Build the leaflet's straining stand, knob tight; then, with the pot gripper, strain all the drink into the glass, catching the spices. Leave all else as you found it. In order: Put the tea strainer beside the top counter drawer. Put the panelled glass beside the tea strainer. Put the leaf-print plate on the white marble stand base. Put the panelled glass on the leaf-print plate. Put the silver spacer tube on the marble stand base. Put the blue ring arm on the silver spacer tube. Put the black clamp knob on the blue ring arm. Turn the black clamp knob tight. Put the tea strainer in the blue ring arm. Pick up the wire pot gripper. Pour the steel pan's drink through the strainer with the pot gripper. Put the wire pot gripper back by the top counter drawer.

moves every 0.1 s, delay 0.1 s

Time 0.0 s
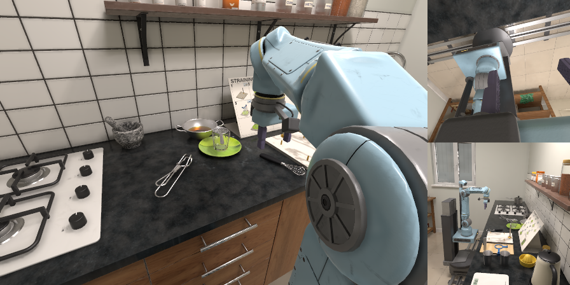C528 R529558352500600500590500543072e530523273

hold
R500499500
R500496500e500496500
R500491500e500491500
R500487500e500486500
R500484500e500483500
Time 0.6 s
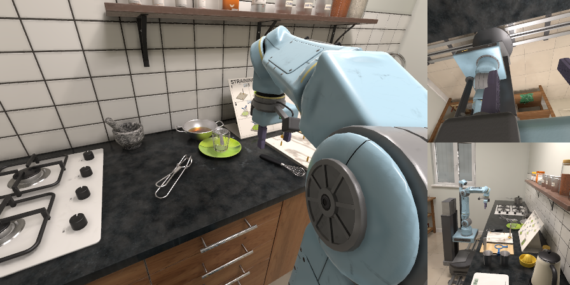C528 R529558352500600500590500543072e530523273

R500480500e500480500
R500476500e500479501
R500474500e500479501
R500476500e500479501
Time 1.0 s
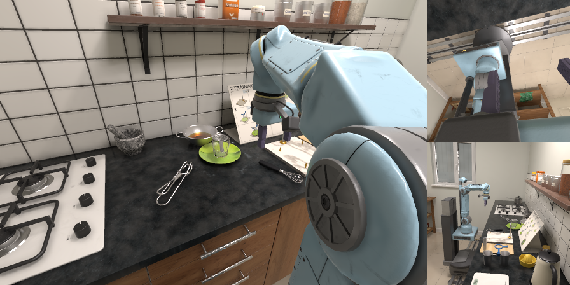C528 R529558352500600500590500543072e530523273

R500479500e500479500
R500480500e500479500
R500479500e500479500
R500479500e500479500
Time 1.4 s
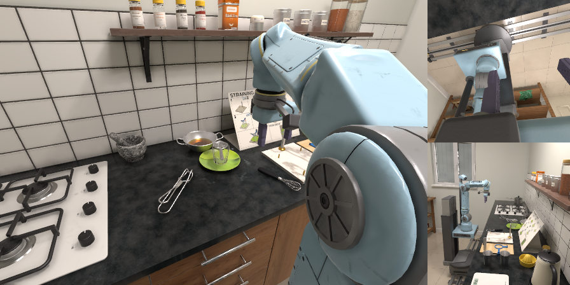C528 R529557352500600500590500543072e530523273

R500480500e500479500
R500479500e500479500
R500479500e500479500
R500479500e500479500
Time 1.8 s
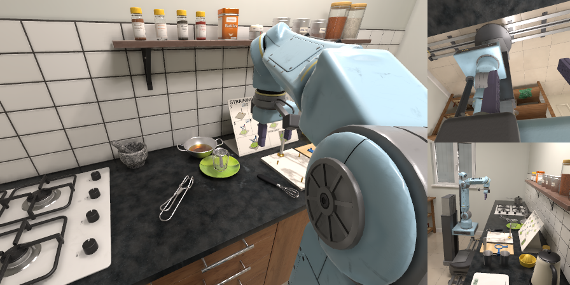C528 R529557352500600500590500543072e530522273

R500480500e500479500
R500479500e500479500
R500480500e500480500
R500480500e500480500
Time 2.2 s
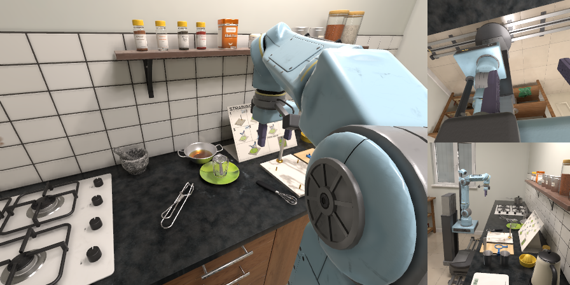C528 R529557352500600500590500543072e530523273

R500479500e500480500
R500480500e500479500
R500480500e500479500
R500480500e500479500
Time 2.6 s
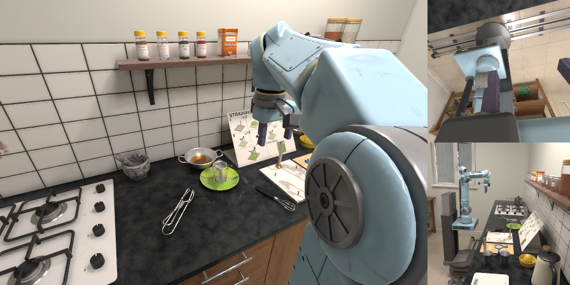C528 R529557352500600500590500543072e530523273

R500479500e500479500
R500479500e500479500
R500480500e500479500
R500480500e500479500
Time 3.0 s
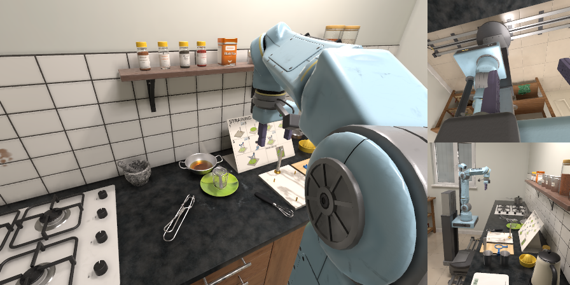C528 R529557352500600500590500543072e530523273

R500478500e500479500
R500479500e500479500
R500480500e500479500
R500483500e500479499
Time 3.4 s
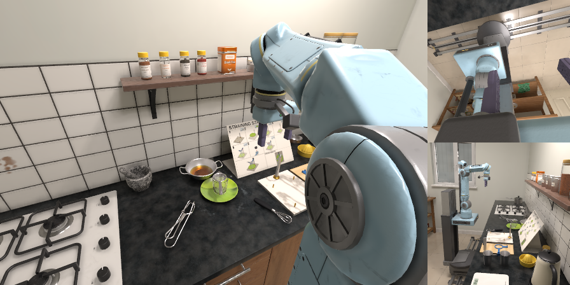C528 R529557352500600500590500543072e530523273

R500486500e500480499
R500490500e500486499
R500495500
hold
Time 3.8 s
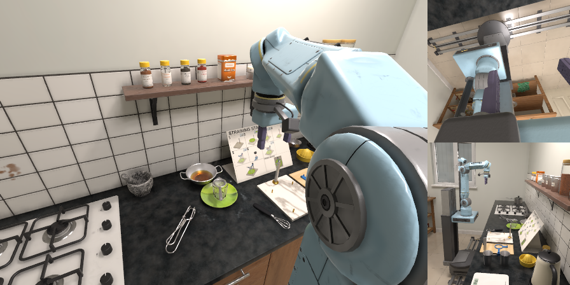C528 R529559352500600500590500543072e530523273

hold
hold
R497509507500501500460
R494520515500503500460
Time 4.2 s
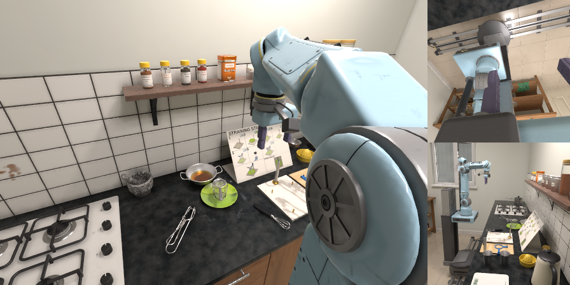C528 R529559352500600500590500543072e530523273

R491533524500504500460
R489541529500506500464
R488545531500506500500
R487548533500506500500
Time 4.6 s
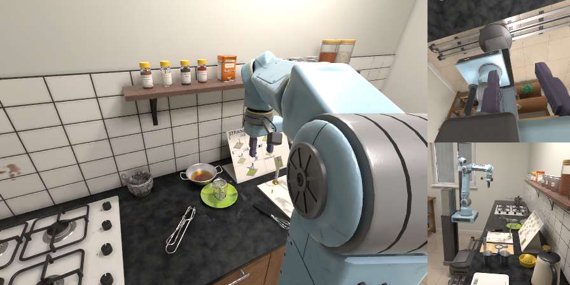C528 R526571362500600499593500537038e528523281

R487549534501507500500
R487549534501507500500
R487547533501506500500
R487548534501506500500
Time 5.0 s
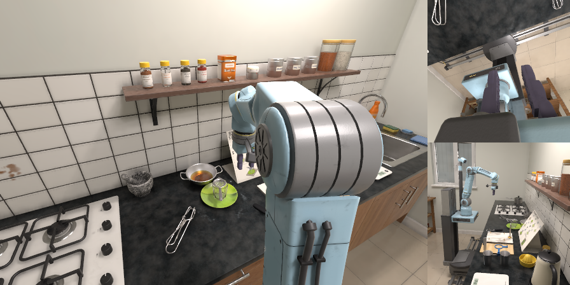C528 R521592376500600499596500528029e523526296

R487548534500507500500
R487548534500507500500
R487548534501506500500
R487549534501506500500
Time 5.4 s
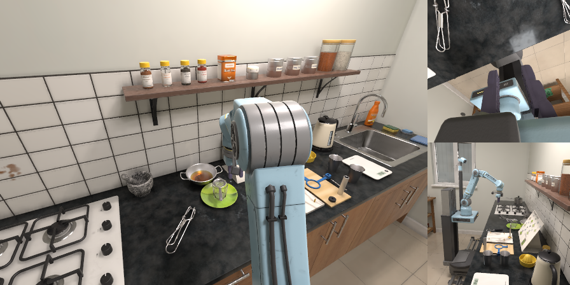C528 R515613390500600499598500519029e518532315

R487548534501507501500
R487548534501507501500
R488545532501506500500
R489542530501505500500
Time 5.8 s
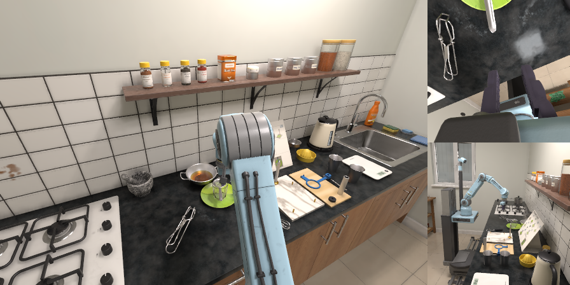C528 R510634405500600500600500509029e512544334

R492532523500505500500
R495522516
R497510508501501500500
hold
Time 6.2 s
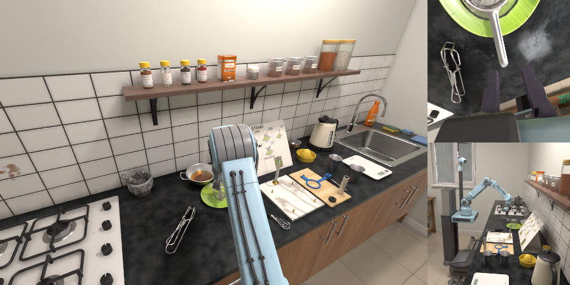C528 R506648415500600499600500503029e509555345

hold
hold
R499508499500501500500
R498516498
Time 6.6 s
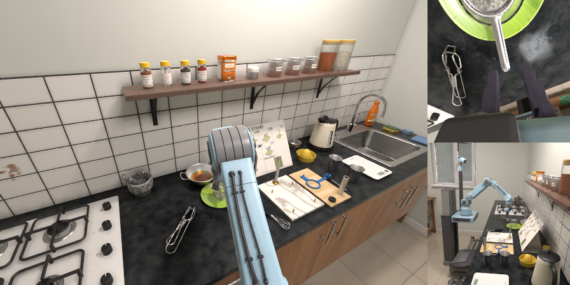C528 R506649416500600500600500503029e509556346

R497520498
R498519498
R501515499
R503510500
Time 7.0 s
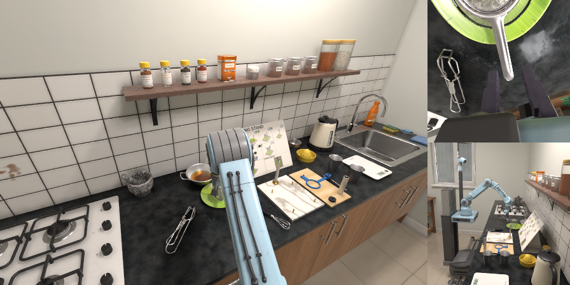C528 R505657415500600500600500502029e507558348

R503504500
hold
hold
hold
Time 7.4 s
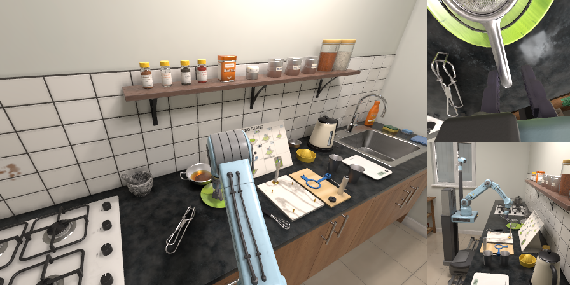C528 R506659415500600500600500502029e508560349

R500500500500500500472
hold
hold
hold
hold
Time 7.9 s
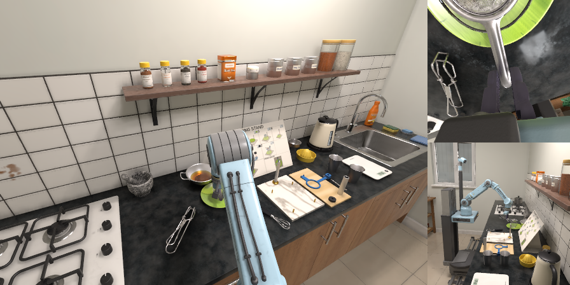C528 R506659415500600500600500502014e508560349

hold
hold
hold
R500488500
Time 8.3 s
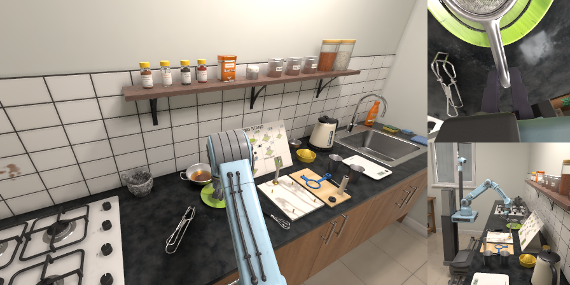C528 R506659415500600500600500502013e508560349

R500477500500502500500
R503473498500511499500
R505480496500520497500
R506490495500526497500
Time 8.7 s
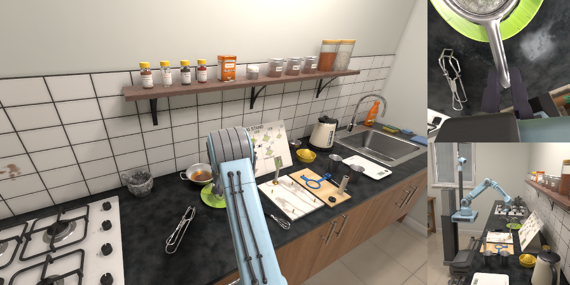C528 R506652414500600500600500495013e508556346

R507498494501530497500
R508506494501531496500
R508512494501531496500
R508518494502531496500
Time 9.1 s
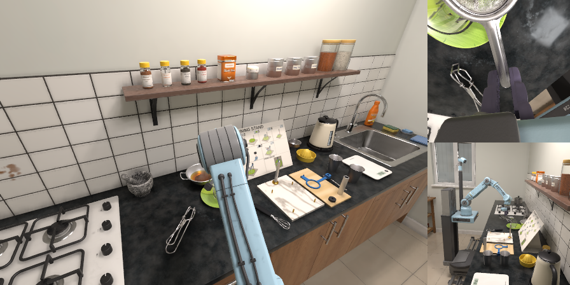C528 R509650412506600500588495454013e502555343

R508521494504531496500
R508522493504532496500
R508522494504531497500
R508522494504531497500
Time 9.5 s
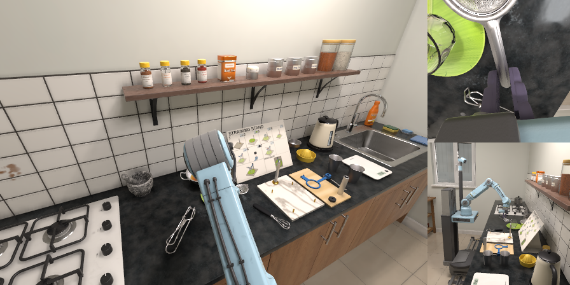C528 R513659409512599500557494418013e495559345

R508522493504531496500
R508522494504531496500
R508523494504529497500e479522506
R505526496503520498500e484522508
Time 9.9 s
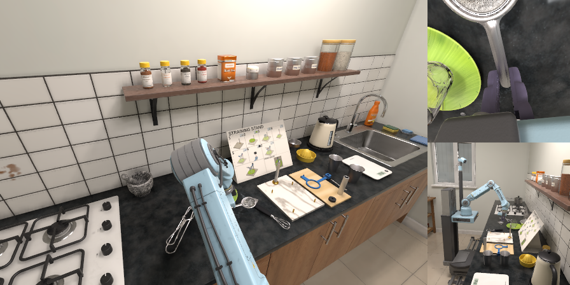C528 R516667407516599500519497402013e487567347

R502528498501510499500
R501523499500504499500
R501514499
R499506499
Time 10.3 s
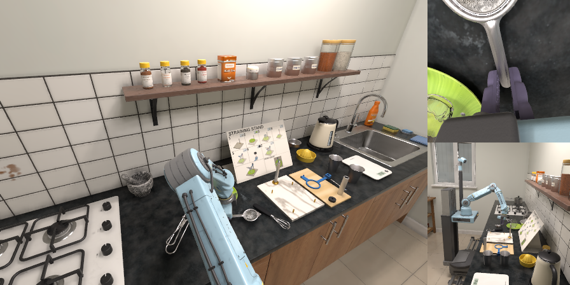C528 R518679405519598498493500400013e482575350

R500502500
hold
hold
R500501500500500501515
hold
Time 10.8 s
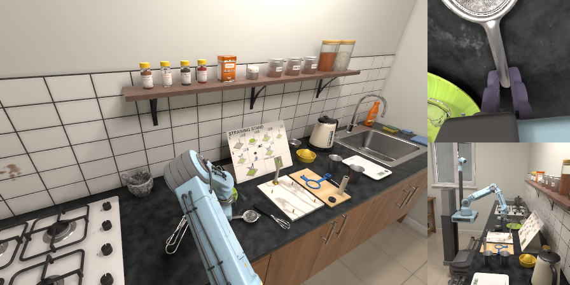C528 R518681405519598498493500400013e482576351

hold
hold
hold
hold
R500491502
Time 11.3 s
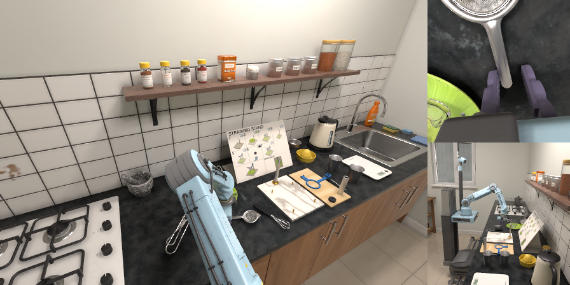C528 R518681405519598498492500400029e482576351

R500481504500501500500
R499469511500504501500
R498461520500507503500
R497457529500511505500
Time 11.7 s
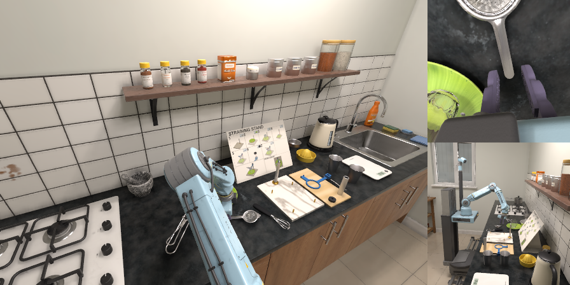C528 R518673407518598498490500400029e483573349

R496458536500514506500
R495466542500516507500
R495473545499517508500
R496487543498516507500
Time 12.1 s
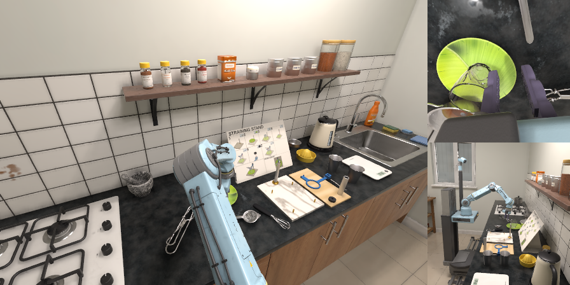C528 R516656422509599496471498404029e489573353

R496498540498515507500
R495505536499514506500
R497505530499512505500
R498505522499509504500
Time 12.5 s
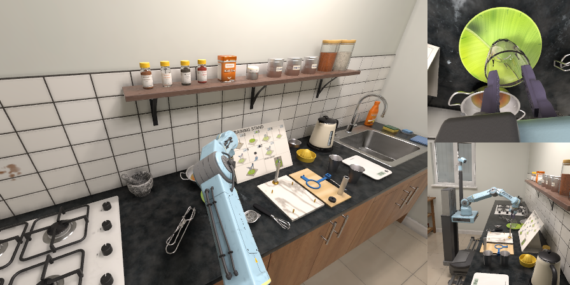C528 R514653439498600492450492414029e500587364

R499504512
hold
hold
hold
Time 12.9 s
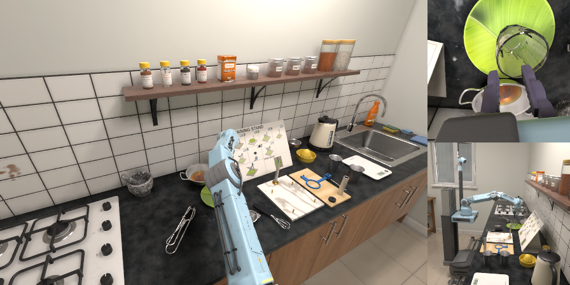C528 R513654445494599491444490418029e507596369

hold
R500502500500500500497
R500511502
R501520503
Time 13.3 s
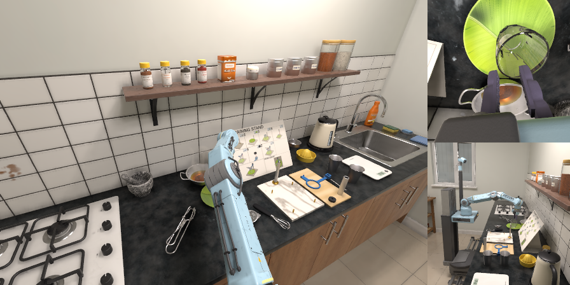C528 R513655445494599492444490418026e506596369

R501523503500500501500
R501520501
R499515498
R498510497
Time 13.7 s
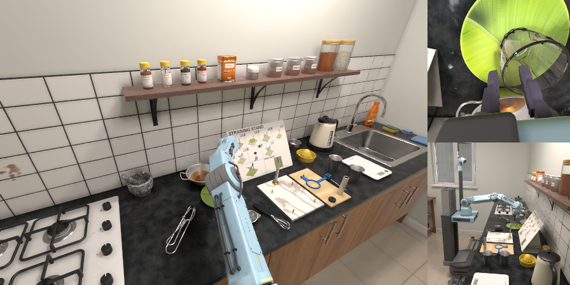C528 R514663446493599491444489418026e507600370

R498504497
hold
hold
hold
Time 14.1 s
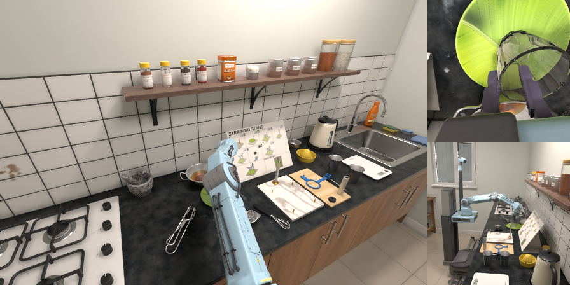C528 R513665445493599491444489418026e505600370

R500500500500500500475
hold
hold
hold
hold
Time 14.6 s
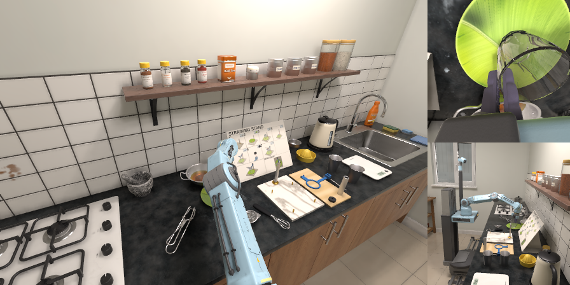C528 R513665445493599491444489418004e505600370

hold
hold
hold
R501488499
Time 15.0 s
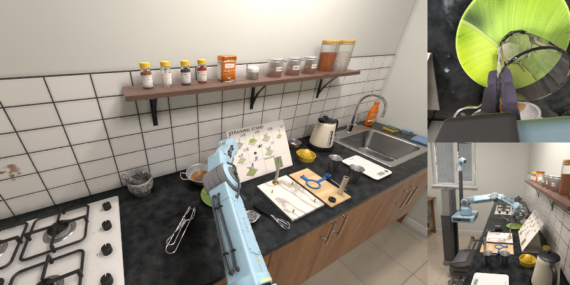C528 R513665445494599492444489418004e505600370

R502476496
R505476485
R508485474
R509490468
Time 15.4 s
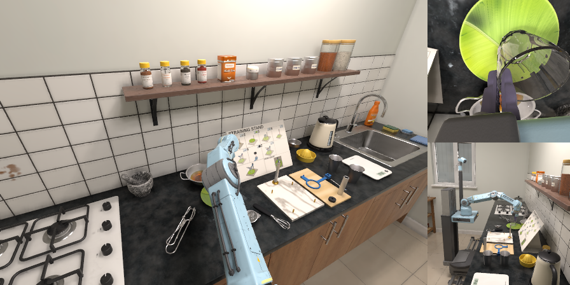C528 R514659442493599492444489418004e504593367

R511491462
R513493457
R515494452
R516497447499500499500
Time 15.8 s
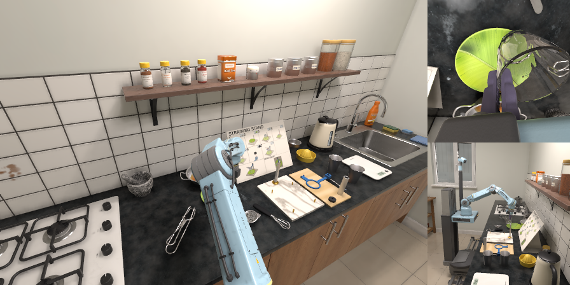C528 R519655426493599492444490418004e498576358

R517500442e492467472
R518505441
R516511449
R511522465
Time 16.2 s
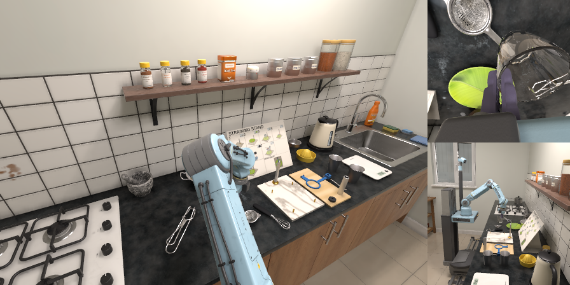C528 R526655403494600492444490418004e495561346

R505527482
R503523493
R501512498
R500505500
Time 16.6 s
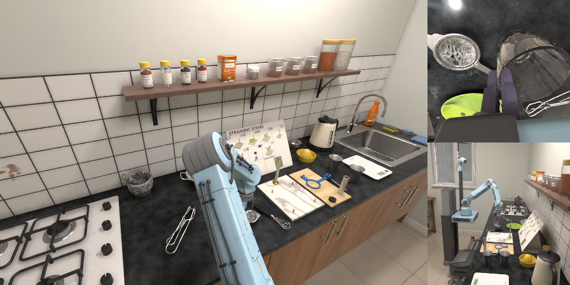C528 R529665392494599491444490418004e495561346

hold
hold
R500500500500500500522
hold
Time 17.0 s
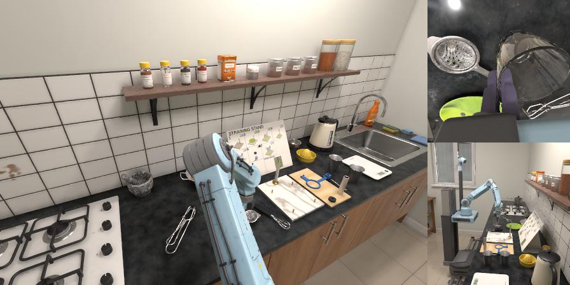C528 R529666392494599491444489418004e495562347

hold
hold
hold
hold
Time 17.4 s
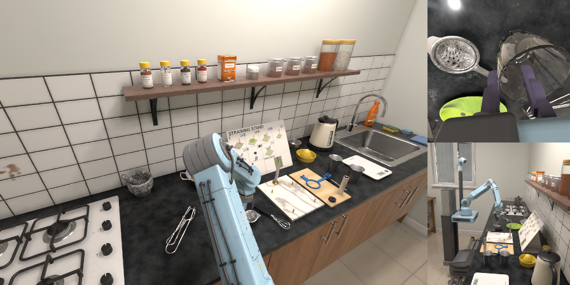C528 R529666392494599491444489418028e495562347

R502494502
R503485505
R501471505500502501500
R495465504499504504500
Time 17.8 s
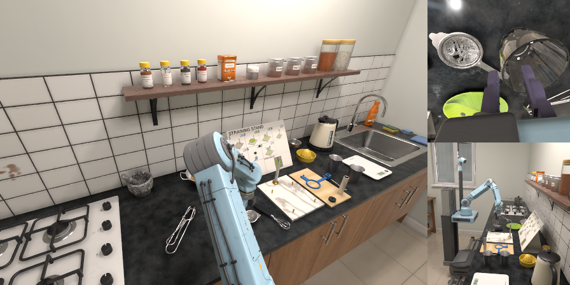C528 R529663393494599491444489418028e496561346

R485480509495512510500
R476502516491519516500
R471514520490522519500
R470515519490523520500
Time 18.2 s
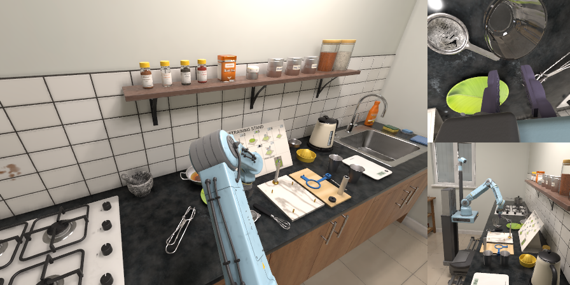C528 R522656398475596486432472432028e499560347

R469516520490524521500
R469517522490524521500
R470515521490523520500
R471514521490523520500
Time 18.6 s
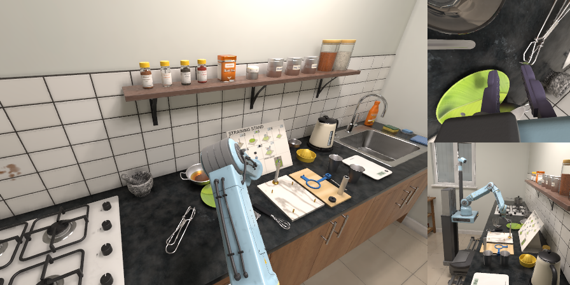C528 R509662408443581487426443464028e505570357

R472514521491523519500
R475513519491521518500
R480510515494516514500
R488508510496511510500
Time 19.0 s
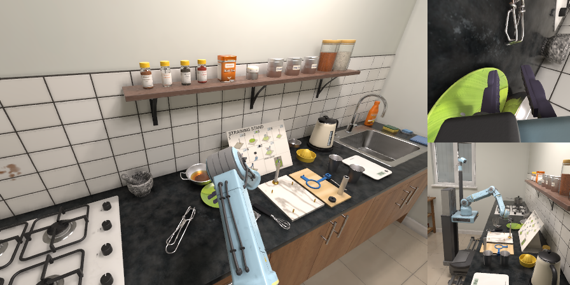C528 R498668416422563498438422495028e508581363

R493504505498506505500
R498502502
hold
hold
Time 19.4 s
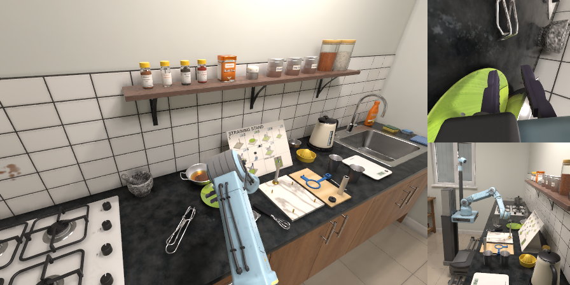C528 R495669418418558503442418502028e508584365

R500500500 B500499500
B500492500
B500480500
R501500501500500501500 B500465500
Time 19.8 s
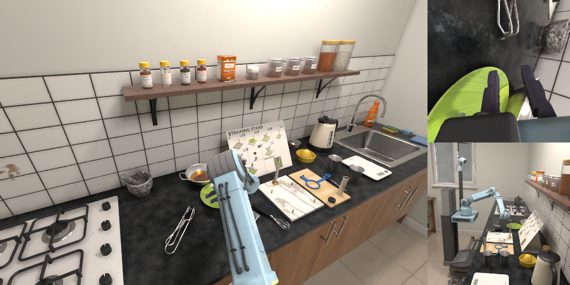C528 R496669418418558503442418502028e508584365

B500453500
B500446500
B500442500
B500443500
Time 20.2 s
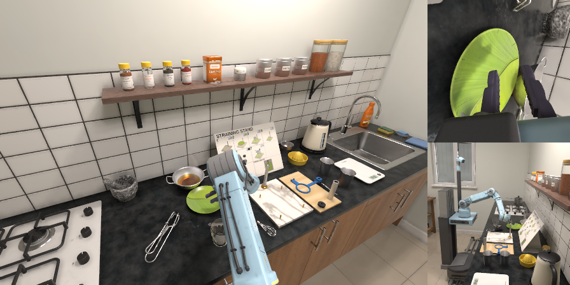C528 R495669418418557503443418502028e506584364

B500447500
B500456500
B500468500
R499500499 B500482500
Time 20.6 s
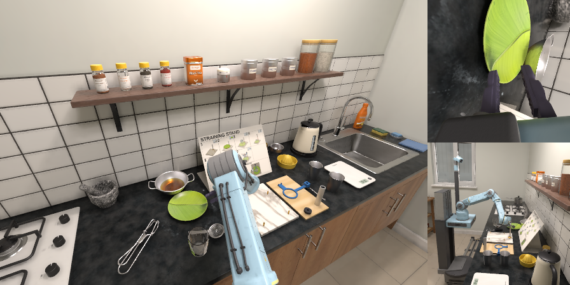C528 R495669418418557503443418502028e506584364

hold
hold
hold
hold
